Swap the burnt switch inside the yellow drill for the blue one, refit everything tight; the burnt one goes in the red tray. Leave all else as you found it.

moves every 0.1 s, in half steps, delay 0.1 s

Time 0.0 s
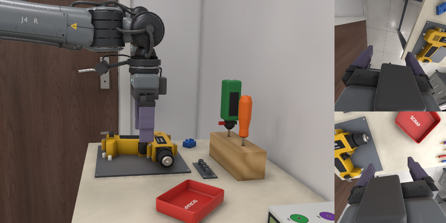C511 R493544414500600500517500401094e406484389 L481527530500600500517500401094e392481511

hold
R500502500 L500502500
Re500488500 Le500490500
Re502476500 Le498478498
Re504468499 Le498470498
Re504468501 Le498470498
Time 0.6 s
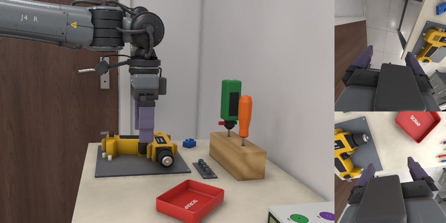C511 R493544414500600500517500401094e406481389 L481527530500600500517500401094e392479510

R500500500e502470502 Le500472498
Re502476502 L500500500e500478498
R500498500 L500498500e500486498
hold
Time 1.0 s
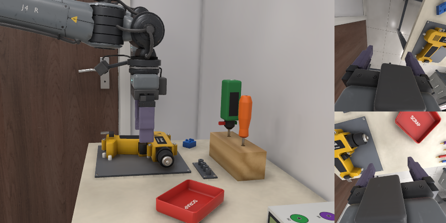C511 R493545414500600500517500401094e407475389 L481527530500600500517500401094e392473510

hold
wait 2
R500500500
hold
hold
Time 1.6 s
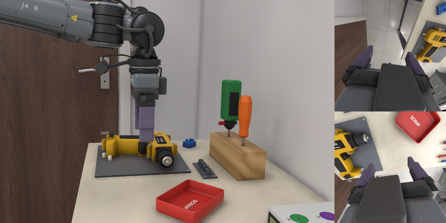C511 R493544414500600500517500401094e407474389 L481527530500600500517500401094e392472510

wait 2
Le509496505
hold
Le513494508
Le516490511
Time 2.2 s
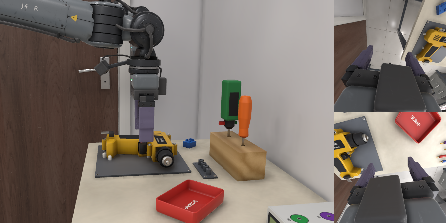C511 R493544414500600500517500401094e407474389 L481527530500600500517500401094e393472510

Le523488516
Le530484521
Le539480526
R487500504500500500460 L490502491500500500460e481506495
R450504517500500500460 L460508464500500500460e508496497
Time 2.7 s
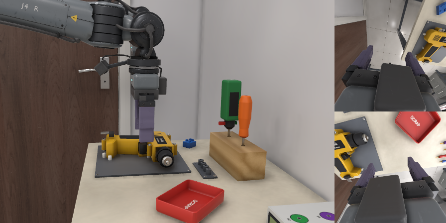C511 R493544414500600500517500401094e407474389 L481527530500600500517500401094e393472510

R411508527500500500460 L427518439500500500460e456516493
R398508531 L401520415e402530486
R396508532500500502461 L391524407500500500460e368532477
R396510534 L408520422500500500460e383520469
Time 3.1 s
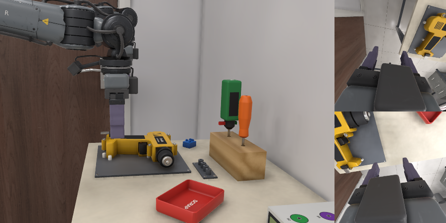C511 R475545420500600500517500401061e393477386 L466531517500600500517500401059e382475508

R405506536500500500500 L423516430500500500460e478502418
R402506533 L421518428500500500462
R404506532 L401520415495506497500
R400506531 L379526407488524488500
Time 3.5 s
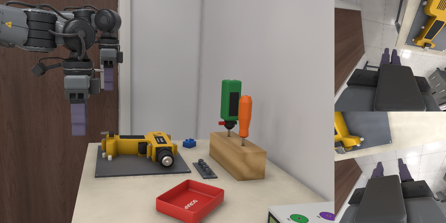C511 R453547427500600500517500401044e379478380 L457533506499600501517501401003e368478502

R398508531 L383524408478544479500
R400508533 L410518422471560474500e421496499
R400508533 L446510446471562474500e443496534
R404506534 L464506455471560474500e453494544
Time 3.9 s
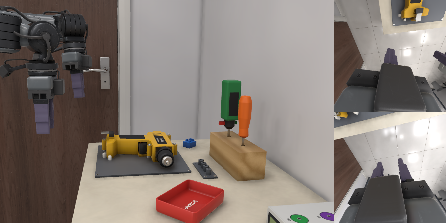C511 R430549434500600500517500401044e370476371 L437537490512598484483486402000e353477498

R402506533 L459508450469562475500e454492552
R400508531 L457508450471562474500e461488580
R402506535 L458506454471560474500e472482600
R402506535 L456504455471560474500e486480598
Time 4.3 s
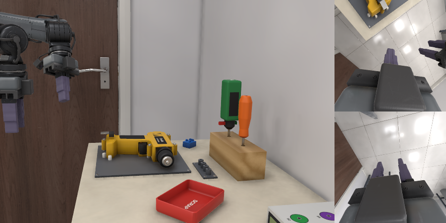C511 R408550441500600500517500401044e370475363 L428538479516589457439475425000e343476511

R414506529 L454504455471562472500e498480585
R452504514 L454504455471562472500e512482571
R487500504 L454504455471562472500e525486563
L454504455471560472500e535490549
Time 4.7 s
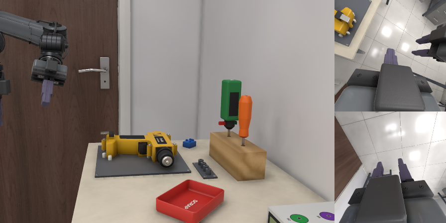C511 R394551446500600500517500401044e374475362 L418539469507575434408479466000e342472529

L450504458471560472500e545492541
L449504460473560474500e559492539
L456504467476552478500e557496527
L477502484486530486500
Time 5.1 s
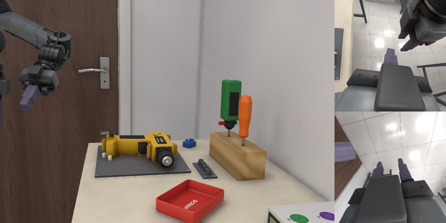C511 R394551446500600500517500401044e373475362 L407540460487560421401496513000e352470538

L493500495
hold
hold
hold
hold
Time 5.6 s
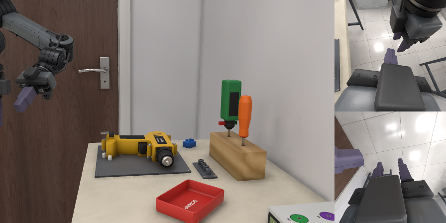C511 R394551446500600500517500401044e373475362 L405540459483557420402500521000e356470540

B504500500
B513501500
B525502500
B536503500
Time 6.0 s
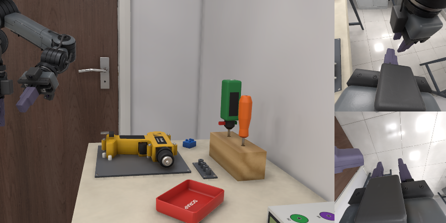C511 R397551447500600500517500401044e376475363 L408540459483557420402500521000e358470540

B546504500
B554504500
B560505500
B563505500
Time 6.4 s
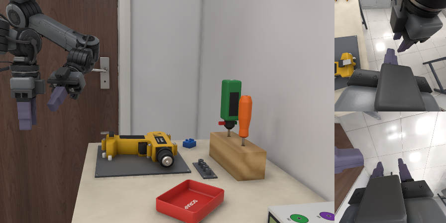C511 R418551452500600500517500401044e394475367 L429540465483557420402500521000e377470545

B564505500
B563505500
B560505500
B554504500
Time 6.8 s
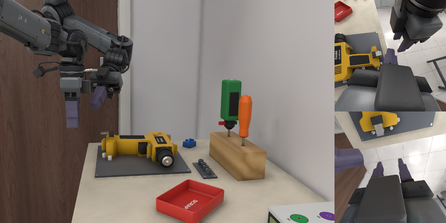C511 R446551459500600500517500401044e422475375 L457540472483557420402500521000e404470552

B547504500
B538503500
B528502500
B516501500
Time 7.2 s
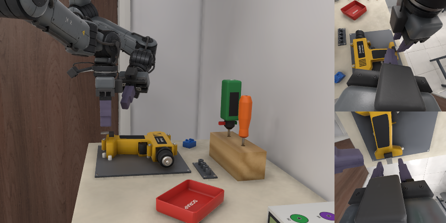C511 R465551464500600500517500401044e442475380 L476540477483557420402500521000e425470557

hold
hold
hold
R502500500
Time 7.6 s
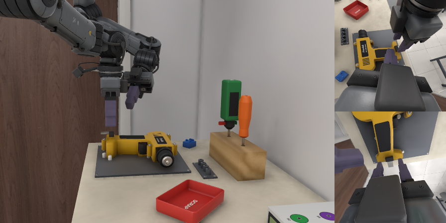C511 R466551465500600500517500401044e446475381 L477540477483557420402500521000e429470558

hold
hold
R501518504 L495526481
R503536506500498500500 L494552463
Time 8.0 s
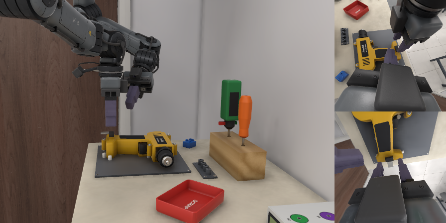C511 R467551465500600500517500401044e446475381 L478541477483557420402500521000e429470558

R500540502 L491560457
R500534500 L494558463
R500520502 L494552479
L499542492
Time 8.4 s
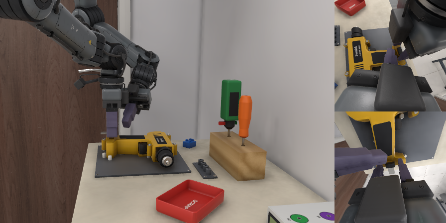C511 R467559465500600500518500402044e443476384 L476554468483557420402500521000e432473551

L500532500
L500520500
L500510500
R500500500500500500460
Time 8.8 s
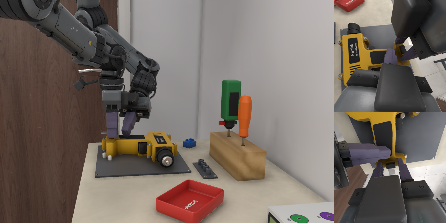C511 R467559466500600500518500402044e443476385 L476559468483556419402501521000e435474548

R500500500500500500460
R500500498500500500460 L496510503504500501500
hold
R498498500500500500469
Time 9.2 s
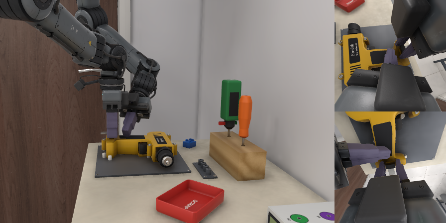C511 R467560466500600500518500402026e443476385 L477559468483556419402500521000e436474547

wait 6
R496496501
hold
hold
R496492501
R496486501
R498480500
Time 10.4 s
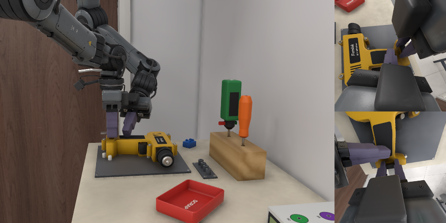C511 R467560466500600500518500402025e443476385 L477559468483556419402500521000e436474547

R498480500
R500486500
R500488500
R502486500
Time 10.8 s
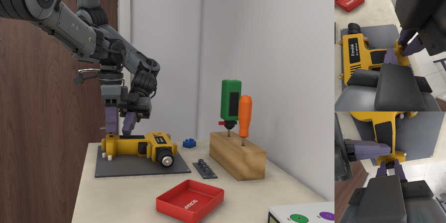C511 R467556466500600500518500402025e444476383 L476559468483556419402500521000e436474547

R500486500
hold
R500498500
hold
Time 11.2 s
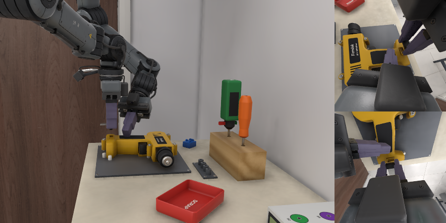C511 R467553466500600500518500402025e445476382 L477559468483556419402500521000e436474547

hold
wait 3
R500502500
hold
hold
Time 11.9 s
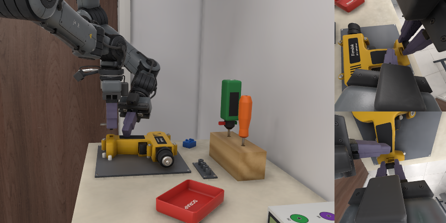C511 R467553466500600500518500402025e445476383 L477559468483556419402500521000e436474547

hold
R506494464503500481500 L499488516
R512488427506500464500e595480415 L504464526504498501540
R516492404507500458500e595474425 L519446517505488503540
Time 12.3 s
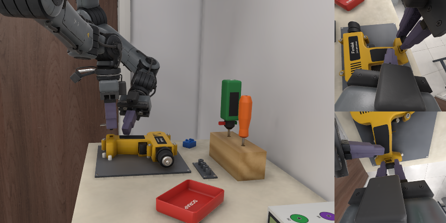C511 R468553461510600502518500402025e450475379 L476557470483558420402500521000e435474549

R514500404507502456500e567478454 L530446509507474507540
R512514413507502458500e534486472 L543454501510458511540
R512528425506500463500e503492481 L557458490514444514540
R508544454502500477500e491498493 L564460483515438516540
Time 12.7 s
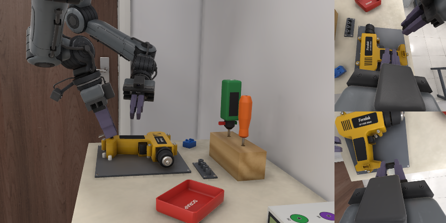C511 R471554441539592507517501402025e464470366 L484546471499562422400493496015e426472553

R501556484e490502504 L565460487515436518540
R502560500e492506512 L565460491517436517530
R500556500e492506512 L563460489517436515500
R497542496e493504509 L561460488517436515500
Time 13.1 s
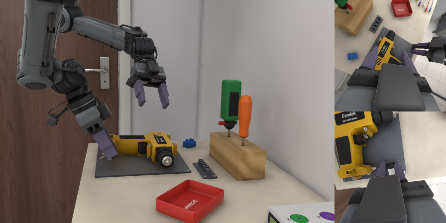C511 R472566437546589508517500401025e462471366 L499536469525573436415484449066e414473545

R498528498 L559460490517436515500
R500514500 L560462492517438515500
L555462491517440515500e540514483
L555460491517440515500e599518534
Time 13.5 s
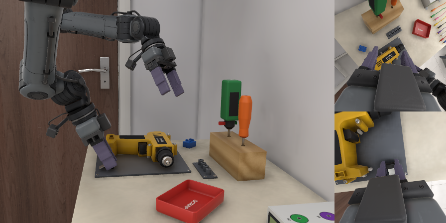C511 R472571437545589508517500401025e461471368 L512528467540583462451484414066e410474531

L554462493517440515500e646514548
L550466496517440515500e674502534
L550470496515440516500e682486508
L556472495514446514500
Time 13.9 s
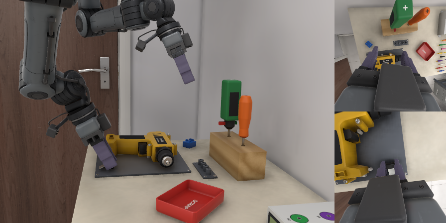C511 R472571437545589508517500401025e461471368 L523520465540591491495492400066e438477537

L563474491512456512500
L568478484508472509500
L574486481
L578492483
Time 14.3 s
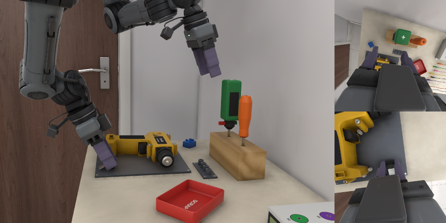C511 R472571437545589508517500401025e461471368 L537515463533594508524500403066e465472529

L580496482500500500500
L559498486
L523500494
L502502502
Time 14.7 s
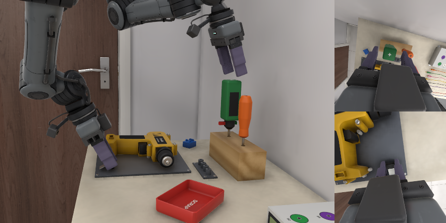C511 R472571437545589508517500401025e461471368 L551514459533594508524500403066e470470517

hold
hold
hold
hold
hold
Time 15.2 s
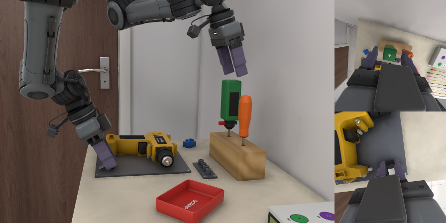C511 R472571437545589508517500401025e461471368 L551514460533594508524500403066e470470517

R500500500500500500519
hold
hold
hold
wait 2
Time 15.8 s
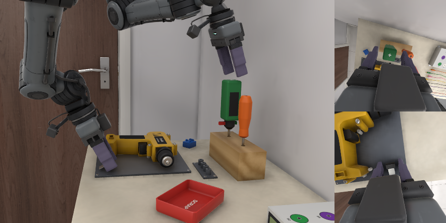C511 R472571437545589508517500401044e461471368 L551514460533594508524500403066e470470517

hold
R500480500 L500514498
R498454500500500500540 L497534496498502498500
R500438498502498498540 L497550494
R506432501503494495540e517490483 L498556498500502500500
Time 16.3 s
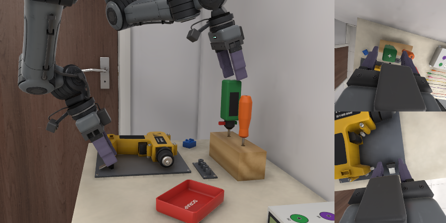C511 R472566437545589508517500402044e462471366 L551517459533594507523499403066e469471516

R529424503508480485540e532482472 L502558500
R556414509517464471533e547468454 L502556500
R569410511522456464500e557456440 L500548498
R571410512522452464500e562444437 L500536498
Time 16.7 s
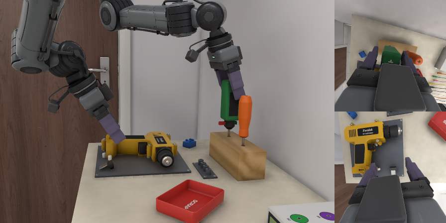C511 R477549438553582522532504405084e468466359 L551530459533594507523500403066e465472512

R571408514522452464500e562434437 L500522502
R569408513524452463500e561426439
R567408511524450461500e557420444
R565408511524452463500 L500500500500500500460
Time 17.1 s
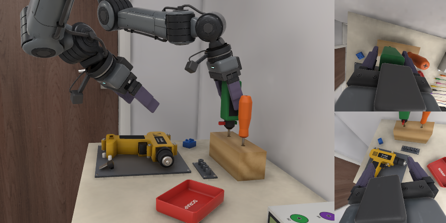C511 R493529441558561554565506424094e482452346 L551535459533594507523499403066e464472510

R544436509518466475500 L500500500500500500460
R517474503 L500500500500500500460
L498500502500500500460
L498500500500500500490
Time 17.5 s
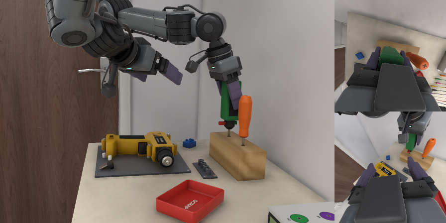C511 R502516442552543574582500442094e489440338 L551535459534594507523499403047e464472510

L498500500500500500490
L498500500500500500490
hold
hold
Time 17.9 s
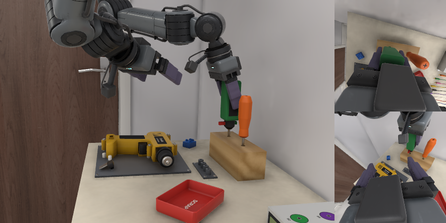C511 R502516443552542574582500442094e489440338 L551535459534594507523499403046e464472511

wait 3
L500472500
L498444500
L500430500
L500430500
